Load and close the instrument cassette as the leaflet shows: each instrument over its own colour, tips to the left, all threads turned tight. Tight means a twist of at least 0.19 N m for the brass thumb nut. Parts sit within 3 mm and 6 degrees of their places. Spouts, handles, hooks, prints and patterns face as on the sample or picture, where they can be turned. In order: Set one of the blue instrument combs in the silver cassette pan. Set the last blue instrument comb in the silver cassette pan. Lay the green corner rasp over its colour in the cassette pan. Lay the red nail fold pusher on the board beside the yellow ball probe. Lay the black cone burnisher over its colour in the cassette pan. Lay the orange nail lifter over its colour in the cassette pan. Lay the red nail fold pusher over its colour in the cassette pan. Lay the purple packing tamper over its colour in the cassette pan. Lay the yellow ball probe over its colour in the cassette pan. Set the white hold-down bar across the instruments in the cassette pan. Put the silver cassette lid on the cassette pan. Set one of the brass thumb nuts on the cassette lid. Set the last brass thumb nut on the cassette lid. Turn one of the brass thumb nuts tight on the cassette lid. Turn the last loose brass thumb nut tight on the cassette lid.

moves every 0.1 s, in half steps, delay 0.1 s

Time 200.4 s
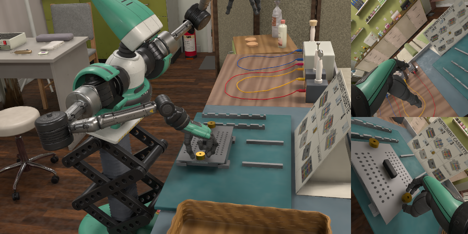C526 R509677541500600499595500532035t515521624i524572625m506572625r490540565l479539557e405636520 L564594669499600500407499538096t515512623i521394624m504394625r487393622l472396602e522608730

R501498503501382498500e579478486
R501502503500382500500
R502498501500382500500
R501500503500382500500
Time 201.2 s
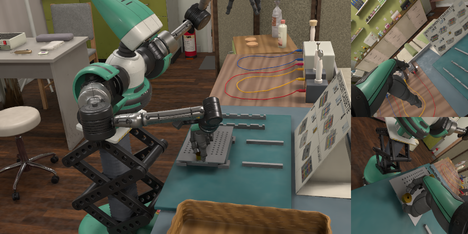C526 R510677542503600502465499594035t515521624i524572625m506572625r490540566l478539559e439631519 L564594669499600500407499538096t515512623i521394624m504394625r487393622l472396602e522608731

R499500502497414501500t500504500i500497500m500496500
R500498500497458501500t500504500i500497500m500496500
Rt500499500i500497500m500496500
Ri500497500m500496500
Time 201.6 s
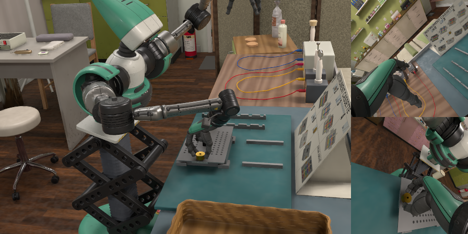C526 R510677543502600502419500558027t516525624i524568625m506567625r490540566l478539559e450630523 L564594669499600500407499538096t515512623i521394624m504394625r487393622l472396602e522608731

Ri500496500m500496500
R500500500500514500500t500501500i499501500m501500500
R501500498500552500500t500510498i499497499m500497498r500500499l501500499
R499500497500592500500t501518496i499493498m500493497r500500497l501500497e445506480
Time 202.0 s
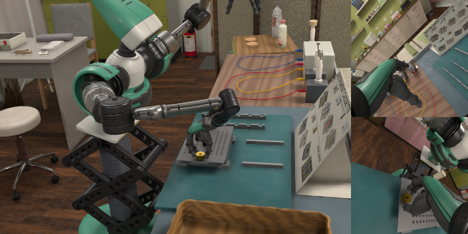C526 R509677543502600502420500560026t515524624i524566625m506564625r490540566l478539559e450630523 L564594669499600500407499538096t515512623i521394624m504394625r487393622l472396602e522608731

R499500497500612500500t502522493i499490497m499490496
R499500497500618500500t502520494r500500497
R499498497501618498500t503521494i498489497m500489496r500500497l500500498e395508484
R498498499501618498500l500500498
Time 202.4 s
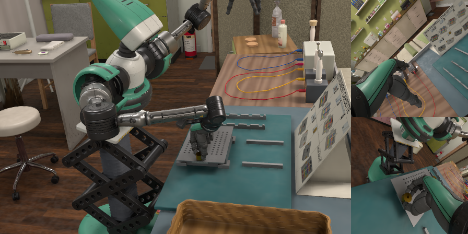C526 R510677542502600500477500597022t515528624i524566625m506563624r490540563l479539556e437632519 L564594669499600500407499538096t515512623i521394624m504394625r487393622l472396602e522608730

R498500499501618498500r500500497l500501498
R498500499501618498500r500500497l501501498
R496500499501618498500
R496500499501618498500r500501497l500501498
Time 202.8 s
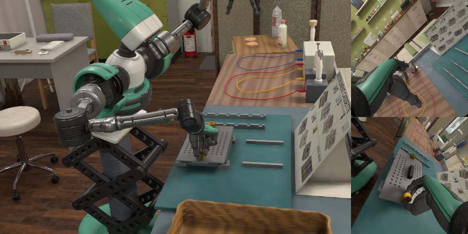C526 R510677542501600500555500584022t515528624i524566625m507563625r490540560l479540554e416634518 L564594669499600500407499538096t515512623i521394624m504394625r487393622l472396602e522608731

R498500499500614500500
R498500499500610500500
R497500501498608499500
R497500501498608499500r499501499l500501499
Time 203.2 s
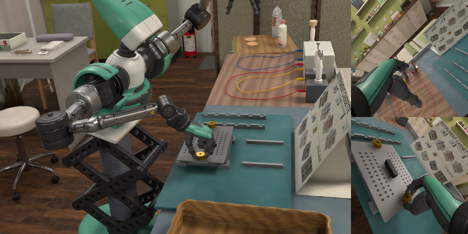C526 R509677541500600500598500520022t515528624i524566625m507563625r490541557l479541552e404636520 L564594669499600500407499538096t515512623i521394624m504394625r487393622l472396602e522608731

R497500501498610499500
R497500501498614499500e572478483
R499500502498618499500r500502499
R499498502498620499500t502518495i498491498m499491497r500501500
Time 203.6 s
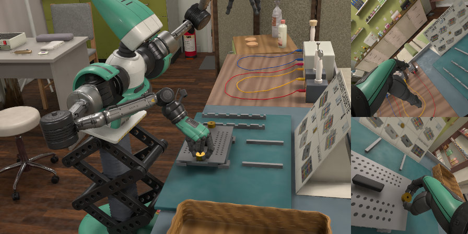C526 R509677541500600500585500447022t515528624i524566625m507563625r490542556l478542551e410635519 L564594669499600500407499538096t515512623i521394624m504394625r487393622l472396602e522608730

R499500502499620502500t501508498i499496499m500496499e627466501
R499500502499612502500t500500499i500501500m500501500r500499500
R500500500497546501500t500499500r500499500
R500500500497458501500t500499500i500502500m500502500
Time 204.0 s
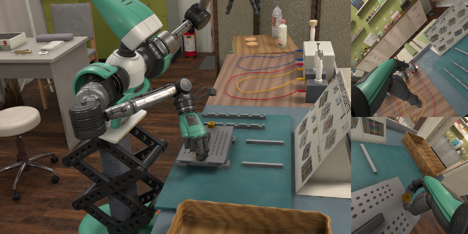C526 R509677542500600501520501402024t515526624i524566625m506564625r490542556l478542551e433629518 L564594669499600500407499538096t515512623i521394624m504394625r487393622l472396602e522608731

R500498500499400502500t501499500i500502500m500502500
R500498500500384500500t501497500i500505500m500506500r500500501l500500501
R500500500498382499500t500496500m500508500r500499502l500499501
R501500498498382499500m500506500r500499506l500498503
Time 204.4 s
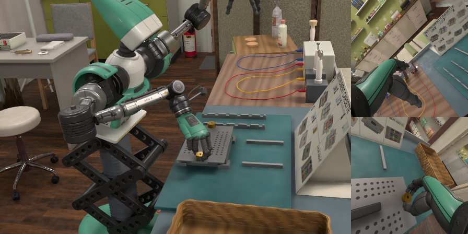C526 R509677542499600501563501422029t515524624i524569625m506567625r490542556l478542551e420632518 L564594669499600500407499538096t515512623i521394624m504394625r487393622l472396602e522608731

R500500500500384500500r500499504l501498506
R501498498501388498500r500500503l500499503
R503500499501392498500r500500502l501498503
R502498501503394499500m500499500r500500502l501499503
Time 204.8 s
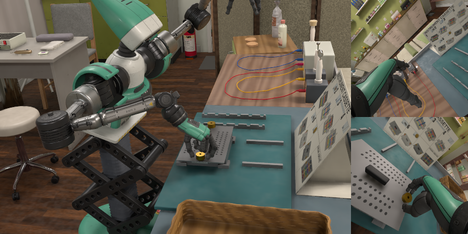C526 R509677542499600499600501491036t515521624i524572625m506573625r490540561l478540556e404636520 L564594669499600500407499538096t515512623i521394624m504394625r487393622l472396602e522608731

R502500501503392499500r500500502
R502500501503386499500r500500502e554488485
R501500503500382500500r500500502l500500501
R501498503500382500500r500500502
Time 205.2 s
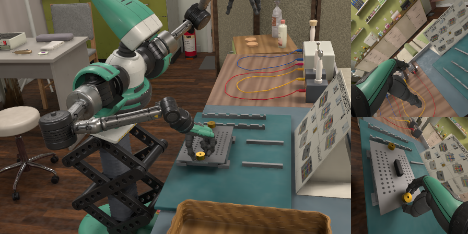C526 R509677541501600500579499561036t515521624i524572625m506572625r490540564l479539559e409635519 L564594669499600500407499538096t515512623i521394624m504394625r487393622l472396602e522608731

R501500504500382500500e600484494
R501500503500382500500
R499498502500380500500e607480509
R499498502499380502500
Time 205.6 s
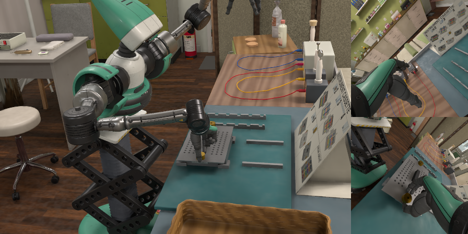C526 R510677542503600501511499599036t515521624i524572625m506572625r490540566l479539559e428632518 L564594669499600501407499538096t515512623i521394624m504394625r487393622l472396602e522608730

R497498501497382501500t500504500i500496500m500496500
R497502501497382501500e585492524
R497502501497402501500t500504500i500496500m500496500
R500498500497444501500t500501500i500496500m500496500
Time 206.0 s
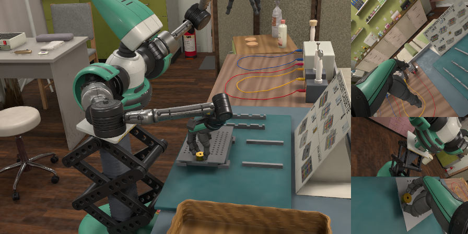C526 R509677542503600502435500576031t515523624i524569625m506569625r490540566l479539559e446630521 L564594669499600500407499538096t515512623i521394624m504394625r487393622l472396602e522608730

Rt500498500i500496500m500496500
Ri500496500m500496500
Ri500501500m500496500
Ri500501500m500495500
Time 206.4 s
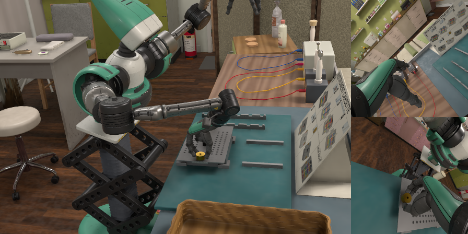C526 R509677543502600502418500558027t515523624i524566625m506565625r490540566l479539559e450629523 L564594669499600500407499538096t515512623i521394624m504394625r487393622l472396602e522608731

Rt500505499i500497499m500499499
Rt501513497i499492498m500495497r500500498l500501498
Rt501521495i498488497m499491496r500500497l501500497
R500500500500510500500t501517496i498490498l501500497
R501500498500548500500t501513497i499492498m500493498r500500497l501501497
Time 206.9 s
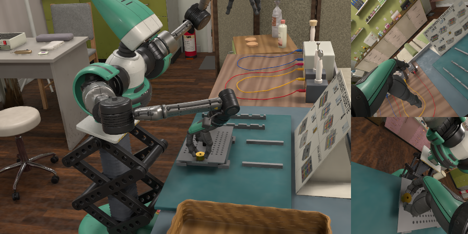C526 R509677542502600502418500558022t515526623i524565625m506563625r490540564l479539558e450629523 L564594669499600500407499538096t515512623i521394624m504394625r487393622l472396602e522608731

R501500498500588500500r500500497l501500498e449506482
R499500497500612500500i499491497l500500498
R499500497500618500500t502516496i498490497m499492496r500500497l500500498
R499500496501618498500t502518495i498490497m499491496l500500498e400508483
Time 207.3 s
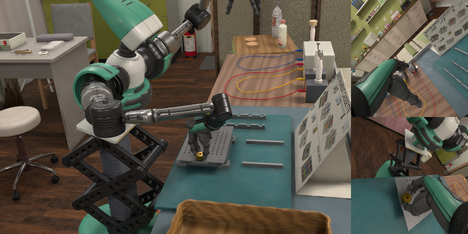C526 R510677542502600501456500590022t515526624i524565625m507563625r490540561l479539555e442631520 L564594669499600500407499538096t515512623i521394624m504394625r487393622l472396602e522608730

R499500496501618498500t503520495i498489497m499490496r500501497l500501498
R499500497501620498500t503519494m500491496
R499500497501620498500t502519494l500501499
R497500497501620498500i498488496r499501499l500501499
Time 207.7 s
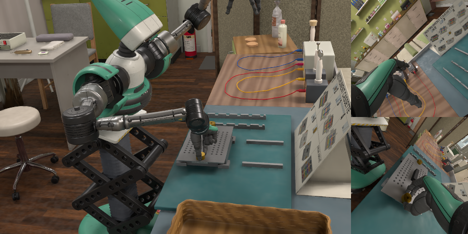C526 R510677542502600499535500594022t515527624i524565625m506563625r490541558l479540552e422633518 L564594669499600500407499538096t515512623i521394624m504394625r487393622l472396602e522608731

R497500497501618498500
R496500499501614498500
R498500499501610498500m500490496r500501499
R498500499500608500500
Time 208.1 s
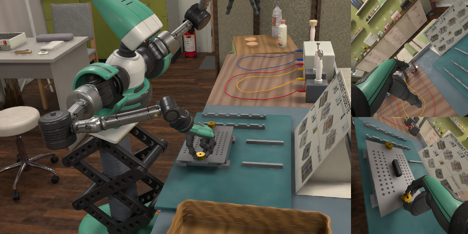C526 R510677541501600499592500540022t515527624i524565625m506563625r490542557l478541551e405636520 L564594669499600500407499538096t515512623i521394624m504394625r487393622l472396602e522608731

R498500499500608500500
R497500501498610499500
R497500501498614499500e567478486
R497500501500618500500
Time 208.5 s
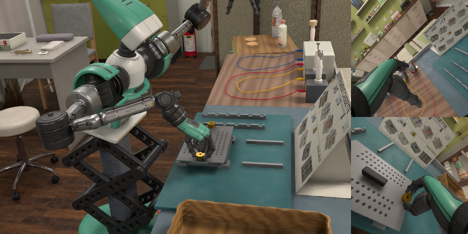C526 R509677541500600500594500467022t515527624i524565625m506563625r490542556l478541551e406636520 L564594669499600500407499538096t515512623i521394624m504394625r487393622l472396602e522608730

R497500501500620500500t501517496i499489497m500491497r500501500e616462491
R499502502499620502500t500508499i499495499m500496499
R499500502499616502500t500499500i499500500m500501500r500499500
R499500502499554502500i500502500r500499500
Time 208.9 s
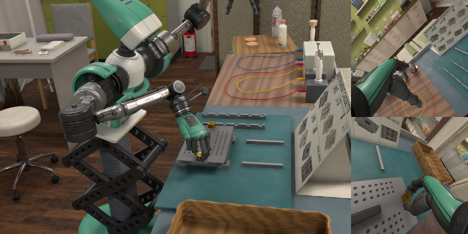C526 R509677541501600501540500408022t515526624i524565625m507563625r490543556l478541551e426630518 L564594669499600501407499538096t515512623i521394624m504394625r487393622l472396602e522608731

R499500502499466502500t501499500i500503500m500502500
R498500499499404502500t501499500i500503500m500502500
R498500499499384502500t501497500i500504500m500504500
R500500500500380500500t500496500i500504500m500508500r500500503l500500503
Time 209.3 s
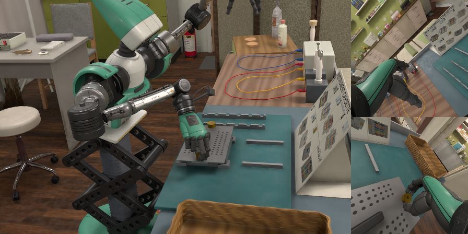C526 R509677541500600500544500410027t515524624i523568625m506565625r490542556l478541551e426631518 L564594669499600500407499538096t515512623i521394624m504394625r487393622l472396602e522608731

R502500501500380500500t500497500m500506500r500499504l500499503
R502500501501384498500t500499500r500499507l501498506
R500500500501388498500
R501498498501392498500r500499504l500500503
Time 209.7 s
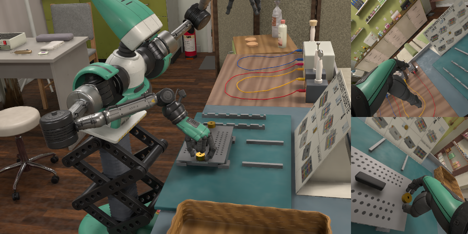C526 R509678542499600499595501470036t515521624i523572625m506572625r490541561l478540555e406636519 L564594669499600500407499538096t515512623i521394624m504394625r487393622l472396602e522608731

R502498501503394499500r500500502l500500502
R502498501503392499500r500500502
R502500501503388499500e554488485
R502498501502384501500l500500501
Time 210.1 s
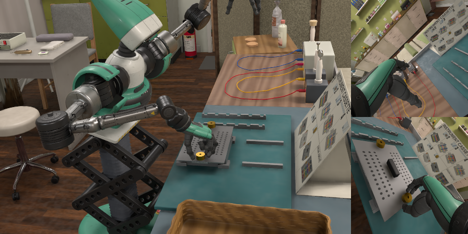C526 R509677542501600499591500542036t515521624i523572625m506572625r490540565l479539559e406636520 L564594669499600500407499538096t515512623i521394624m504394625r487393622l472396602e522608731

R501498503500382500500e589478488
R501500504500380500500
R501498503500380500500
R501498503500382500500e605484508
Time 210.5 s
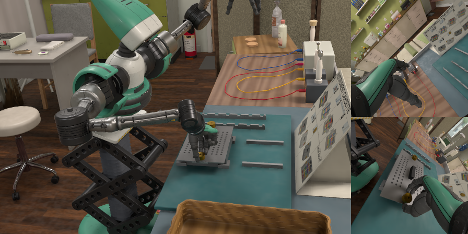C526 R510677542502600500532500595036t515521624i523572625m506572625r490540566l478539559e422632518 L564594669499600501407499538096t515512623i521394624m504394625r487393622l472396602e522608730

R499500502500382500500
R497500501500382500500t500504500i500495500m500496500
R497502501497382501500m500495500e589492524
R499502502497398501500t500504500i500495500m500495500
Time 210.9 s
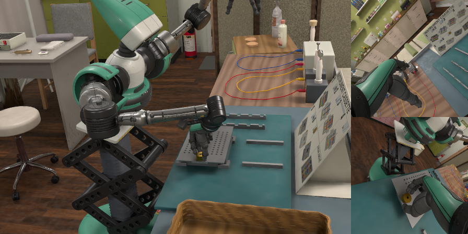C526 R510677542503600502453499588034t515522624i523571625m506571625r490541566l478539560e442630520 L564594669499600500407499538096t515512623i521394624m504394625r487393622l472396602e522608731

R500498500497440501500t500498500i500495500m500495500
Ri500495500m500495500
Ri500499500m500495500
Rt500499500m500495500
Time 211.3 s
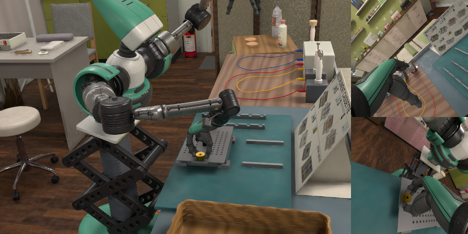C526 R510677543502600502418500558027t515523624i524566626m506565625r490541566l478539560e450629523 L564594669499600500407499538096t515512623i521394624m504394625r487393622l472396602e522608730

Rt500503500i500496499m500499499
Rt501512498i499491498m500495498r500500498l501500498
Rt501520495i498487496m499491495r500500497
R501500498500502500500t502521494i498487496m499490496l501500497
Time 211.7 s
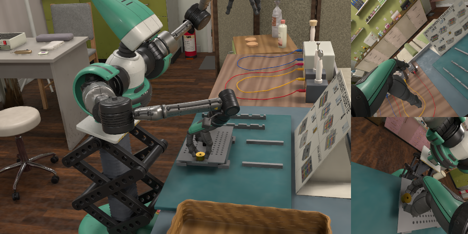C526 R509677543501600502418500558024t515525624i524565626m506563625r490541566l479539559e450629523 L564594669499600500407499538096t515512623i521394624m504394625r487393622l472396602e522608730

R501500498500534500500t502521494i498486496m499489496r500500497
R501500498498578499500r500500497l501500498e457502484
R501500498500608500500r500500497l500500498
R501500496500618500500r500500497l500500498
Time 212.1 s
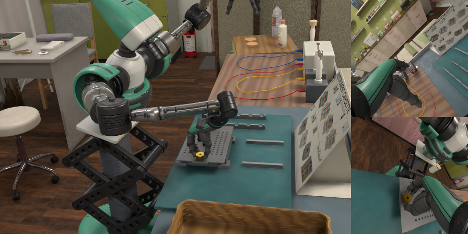C526 R509677542502600501434500575021t515526624i524564626m505562625r490540562l479539556e447630522 L564594669499600500407499538096t515512623i521394624m504394625r487393622l472396602e522608730

R499500496501620498500e399512481
R499500496501620498500r500501497l500501498
R499500496501620498500
R498500495500620500500
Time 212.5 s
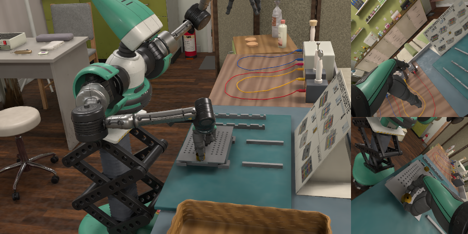C526 R510677542502600500509500600021t515526624i524564626m505562625r490540559l479540554e429632518 L564594669499600500407499538096t515512623i521394624m504394625r487393622l472396602e522608731

R498500495501620498500i498486495r499501498l500501498
R497500497501618498500
R497500497501616498500
R496500499501612498500
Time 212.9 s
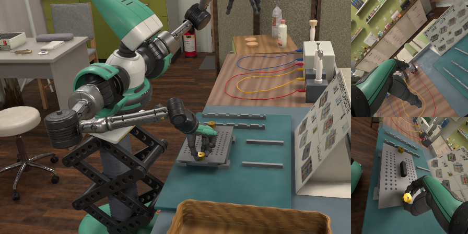C526 R510677542501600499579500562021t515527624i524564626m505562625r490542556l478541551e410635519 L564594669499600500407499538096t515512623i521394624m504394625r487393622l472396602e522608730

R496500499500610500500
R496500499500608500500
R496500501498610499500
R496500501498614499500e556482486
